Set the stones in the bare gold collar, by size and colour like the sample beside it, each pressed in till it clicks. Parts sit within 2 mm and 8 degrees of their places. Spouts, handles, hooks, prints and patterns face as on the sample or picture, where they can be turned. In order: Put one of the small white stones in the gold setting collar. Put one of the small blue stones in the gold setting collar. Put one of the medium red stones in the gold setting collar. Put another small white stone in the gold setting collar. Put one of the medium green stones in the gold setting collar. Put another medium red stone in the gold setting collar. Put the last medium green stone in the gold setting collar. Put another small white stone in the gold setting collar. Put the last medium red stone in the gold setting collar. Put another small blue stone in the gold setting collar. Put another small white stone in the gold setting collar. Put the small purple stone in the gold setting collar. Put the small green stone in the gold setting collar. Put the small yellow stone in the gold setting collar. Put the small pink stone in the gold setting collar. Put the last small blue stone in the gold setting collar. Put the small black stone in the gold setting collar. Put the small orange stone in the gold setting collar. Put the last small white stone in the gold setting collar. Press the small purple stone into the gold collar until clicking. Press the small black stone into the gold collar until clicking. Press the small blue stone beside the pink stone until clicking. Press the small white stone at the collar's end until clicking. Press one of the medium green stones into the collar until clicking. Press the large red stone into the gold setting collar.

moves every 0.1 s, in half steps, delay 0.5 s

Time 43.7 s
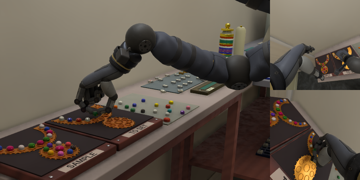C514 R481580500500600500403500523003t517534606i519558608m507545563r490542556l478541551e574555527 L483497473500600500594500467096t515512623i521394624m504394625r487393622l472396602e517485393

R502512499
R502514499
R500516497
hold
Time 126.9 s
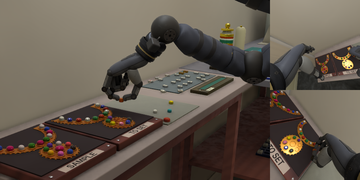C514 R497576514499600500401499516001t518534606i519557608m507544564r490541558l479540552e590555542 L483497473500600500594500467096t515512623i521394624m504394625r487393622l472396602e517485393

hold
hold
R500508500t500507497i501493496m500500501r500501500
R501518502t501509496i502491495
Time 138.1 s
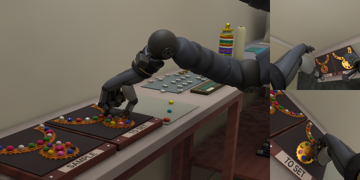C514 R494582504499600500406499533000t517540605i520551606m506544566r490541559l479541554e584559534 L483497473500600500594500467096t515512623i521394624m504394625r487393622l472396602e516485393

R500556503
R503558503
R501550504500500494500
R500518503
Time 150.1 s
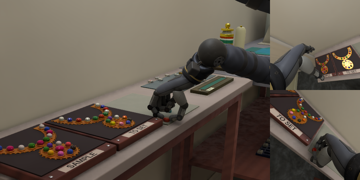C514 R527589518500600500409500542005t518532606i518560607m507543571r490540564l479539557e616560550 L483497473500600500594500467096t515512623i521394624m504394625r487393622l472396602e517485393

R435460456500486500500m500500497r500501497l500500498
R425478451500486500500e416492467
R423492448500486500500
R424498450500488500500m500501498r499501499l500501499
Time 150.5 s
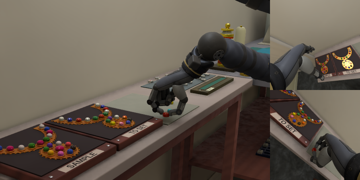C514 R527585518500600500408500539005t518532607i518560608m507543568r490540561l479540554e615559551 L483497473500600500594500467096t515512623i521394624m504394625r487393622l472396602e517485393

R429506453500488500500
R439510460501488502500
R461516473500490503500m500501500r500501499l500501499
R481518487498492501500
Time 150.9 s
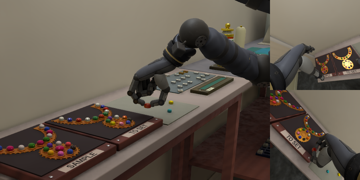C514 R511576508500600500404500528005t518532607i518560608m507543564r491541557l479540552e598557546 L483497473500600500594500467096t515512623i521394624m504394625r487393622l472396602e517485393

R495514497
hold
hold
hold
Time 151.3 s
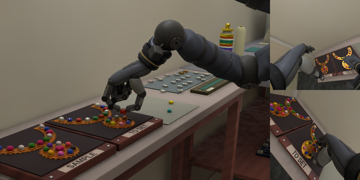C514 R497577498500600501402500519005t518532607i518560608m507544563r490542557l479541551e584557537 L483497473500600500594500467096t515512623i521394624m504394625r487393622l472396602e517485393

R500508500
R500518500
R501518502
R500512500
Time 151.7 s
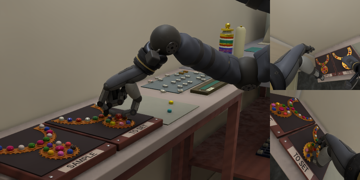C514 R495580497500600500401500516006t518532607i518560608m507545563r490542556l478542551e583558535 L483497473500600500594500467096t515512623i521394624m504394625r487393622l472396602e517485393

R500506500
hold
hold
Rt500503498i501496498r500501500
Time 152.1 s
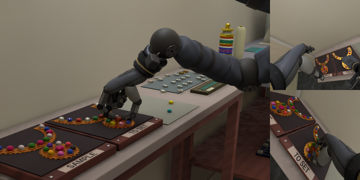C514 R495582497500600500401500517006t518532607i518560608m507545563r490542556l478542551e584558535 L483497473500600500594500467096t515512623i521394624m504394625r487393622l472396602e517485393

R500502500t500501499i500499499r500501500
Rt500499500i500501500r500499500
R500500500t500497500i500502500r500499500
Rt500496501i500504500
R500496500t500498500
R500486500t500499500
R500480500i500502500m500499502r500500502l500499501
R500486500m500499505r500500503l500498503
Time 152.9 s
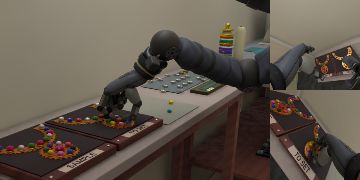C514 R495583497500600500401500517006t518532606i518560608m507545563r490543556l478542551e584559535 L483497473500600500594500467096t515512623i521394624m504394625r487393622l472396602e517485393

Rm500500506r500499503l501497504
Rt499500500i499500500m500500506r500499506l501498505
Rm500500506
Rt499504500i500496500m500499505r500499506l500500505
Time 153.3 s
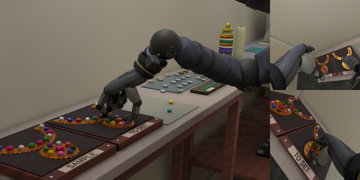C514 R495582497500600500401500517011t518529607i518564608m507545563r490542556l478542551e584559535 L483497473500600500594500467096t515512623i521394624m504394625r487393622l472396602e517485393

R499498498t500505500i501495500
R499496498
Ri500495500
R500498500i500495500
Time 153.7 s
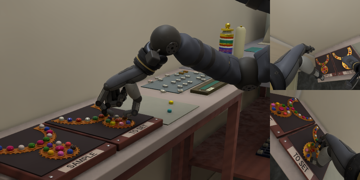C514 R495580497500600500401500517011t518529607i518565608m507544568r490541559l479539554e584558535 L483497473500600500594500467096t515512623i521394624m504394625r487393622l472396602e517485393

Rt500501500i500495500
Rt500502500i501495500
Rt500503500i501495500
Rt500503500i501495500
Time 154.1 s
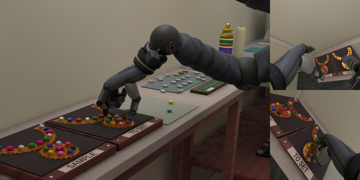C514 R495580497500600500401500517004t517533607i518561608m507543574r490540566l479539559e583558535 L483497473500600500594500467096t515512623i521394624m504394625r487393622l472396602e517485393

Rt500504500
hold
Rt500504500
R500508500t500505499
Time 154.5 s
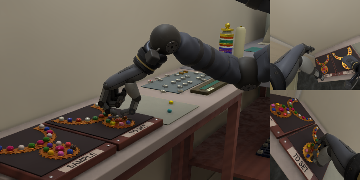C514 R495579497500600500401500517000t518535607i519556608m507543574r490540566l479539559e583558535 L483497473500600500594500467096t515512623i521394624m504394625r487393622l472396602e517485393

R500522500t500501499i500498499
R500544500t500502498i500497498m500500498r500501498l500500498
R502558499m500500497r500500497
R504560499t501505499i501496499m500500497l501500497
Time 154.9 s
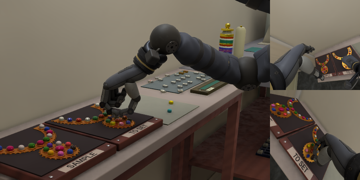C514 R495579497500600500401500517000t518538607i520551608m507543574r490540566l479539559e583558535 L483497473500600500594500467096t515512623i521394624m504394625r487393622l472396602e517485393

R503550500t502507499i501494499m500500497r500500497
R503516500m500500497r500500497l501501498
R503484500m500500497l501501498
R503478500m500500497r500500497l500500498e492484507
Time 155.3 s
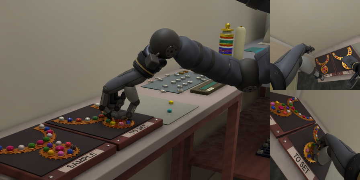C514 R495582497499600500401499517000t517540606i519551607m507543574r490540566l479539559e584559535 L483497473500600500594500467096t515512623i521394624m504394625r487393622l472396602e517485393

R503482500m500500497l500500498
Ri501494497m500500497r499500497l500500498
Rm500500497l500501498
R497500500
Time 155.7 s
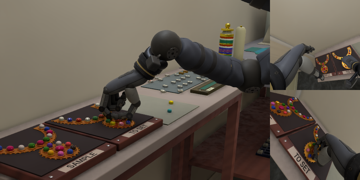C514 R495582497499600500401499517000t517540604i520551605m507544570r491540562l479539556e584559534 L484497473500600500594500467096t515512623i521394624m504394625r487393622l472396602e516485393

R500492500t501500500i497501499m500500501r500500501l500500501
R501478502t500489501i495514501m500500506r500499503l501498503
R504460505t499480501i494523501m500498508r500500505l501499506
R505446509i496521501m500499507r500500504l500500504
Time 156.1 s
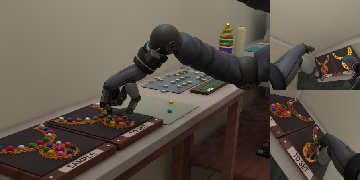C514 R495579497500600500401500517000t517540606i521550607m507544566r491540559l479540553e583557535 L484497473500600500594500467096t515512623i521394624m504394625r487393622l472396602e517485393

R510430521t499488501i497514500m499501505r500500503l500500503
R515422532t500495500r500500502l500500502
R518422542r500500502
R524430548t500499499
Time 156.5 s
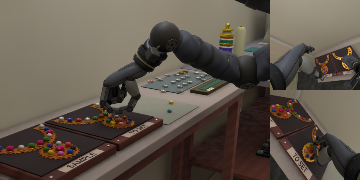C514 R495577497500600500401500517000t518538606i521552607m507543566r490540559l479540554e583556536 L483497473500600500594500467096t515512623i521394624m504394625r487393622l472396602e517485393

R521448543r500501502
R515466532
R509482516
R502494506
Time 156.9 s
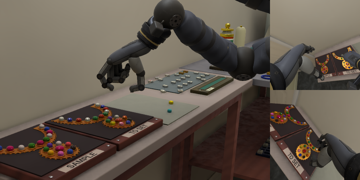C514 R497563502500600500401500517024t516520607i517574608m506543574r490539564l479539558e581550539 L483497473500600500594500467096t515512623i521394624m504394625r487393622l472396602e517485393

hold
hold
hold
hold
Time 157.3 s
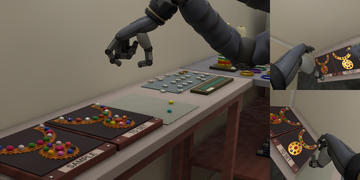C514 R501551511500600500401500517025t516519606i516574608m506544574r490540566l479539559e583545544 L483497473500600500594500467096t515512623i521394624m504394625r487393622l472396602e517485393

hold
hold
hold
hold
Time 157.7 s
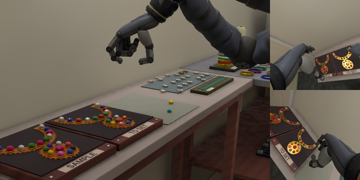C514 R502550511500600500401500517025t516519606i516574608m506544574r490540566l479539559e583544544 L483497473500600500594500467096t515512623i521394624m504394625r487393622l472396602e517485393

hold
hold
hold
hold
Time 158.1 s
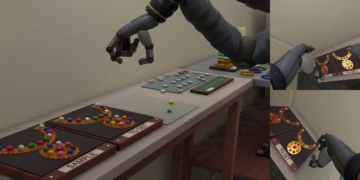C514 R502550511500600500401500517025t516519606i516574608m506544574r490540566l479539559e583544544 L483497473500600500594500467096t515512623i521394624m504394625r487393622l472396602e517485393

done
